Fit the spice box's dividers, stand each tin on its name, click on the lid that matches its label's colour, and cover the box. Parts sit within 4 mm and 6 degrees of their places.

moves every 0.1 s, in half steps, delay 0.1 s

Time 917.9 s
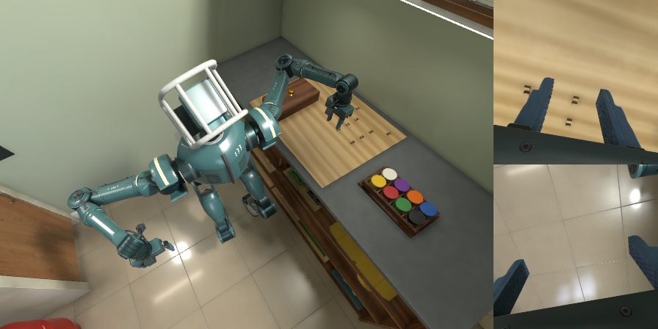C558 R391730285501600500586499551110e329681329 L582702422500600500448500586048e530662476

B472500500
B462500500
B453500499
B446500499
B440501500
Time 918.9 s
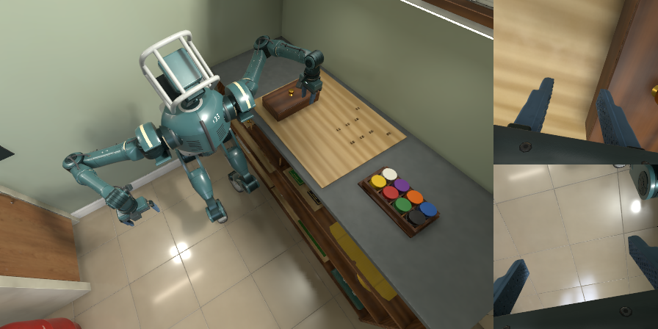C558 R364730333501600500586499551110e300681379 L554702469500600500449500586048e502662525

B450500500
B458500500
B467500500
B477501499
B489501499
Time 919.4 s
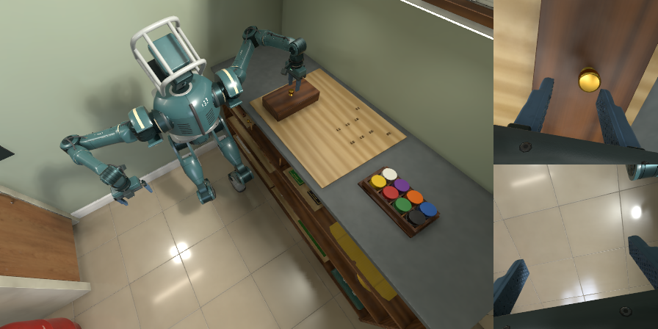C558 R352730353501600500586499551110e289681398 L542702490500600500449500586048e491662544

hold
hold
hold
hold
hold
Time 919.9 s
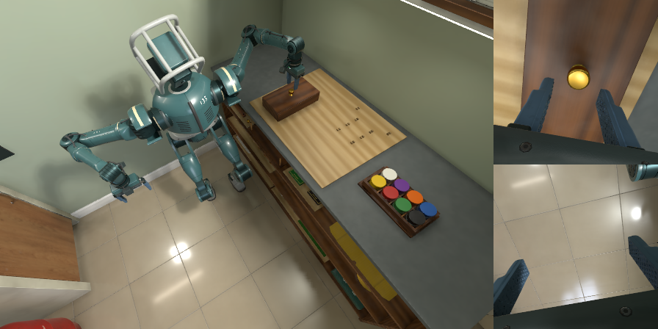C558 R351730355501600500586499551110e289681398 L542702490500600500449500586048e491662544

L500504500
L498520501
L497538503500498500500
L497548503
L498548501
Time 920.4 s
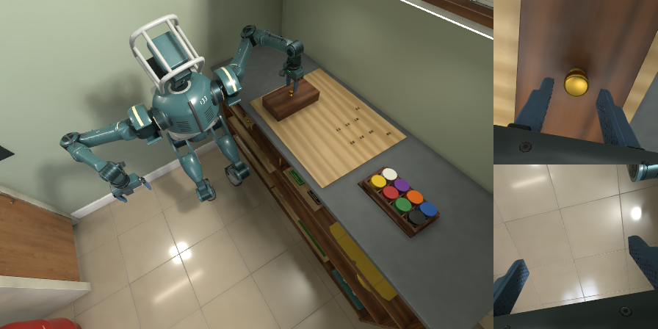C558 R351730355501600500586499551110e289681399 L541711491500600500448500585048e489663545

L500536500
L500524500500500500467
L500512500
hold
hold
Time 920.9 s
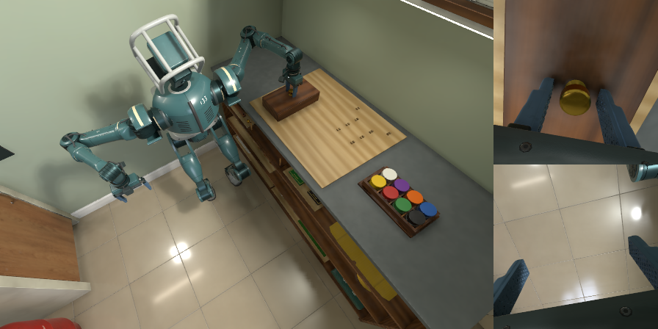C558 R351730355501600500586499551110e289681399 L541715491500600500448500585048e489663545

hold
hold
hold
hold
hold
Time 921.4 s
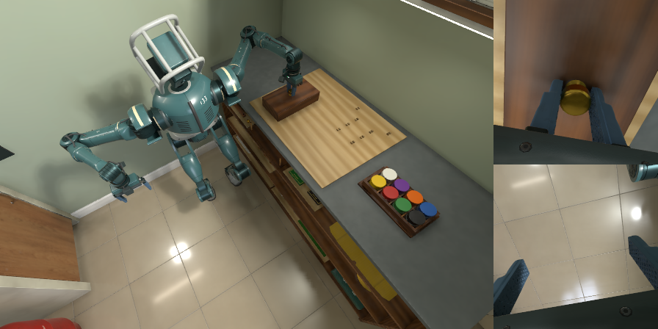C558 R351730355501600500586499551110e289681399 L541715491500600500448500585029e489663545

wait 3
L502500499
hold
hold
L501478497
L501456493500504500500e509498496
L506446478499512498500e526500489
L513450458499522498500
L523466428500538500500
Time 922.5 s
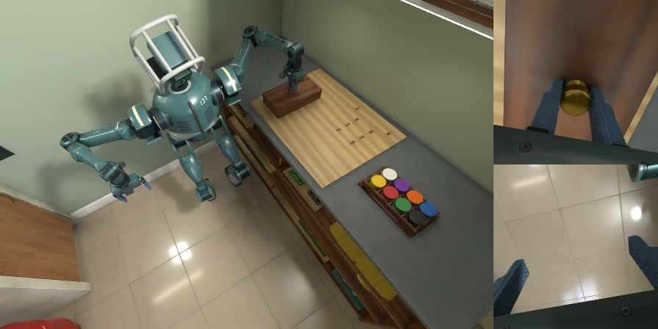C558 R351730355501600500586499551110e289681399 L544705484500600500459500591029e495663543

L529480402500554500500
L531488390500560500500
L530488388500560500500e608536422
L533488390499560498500e603548409
L533490394499556498500e591554400
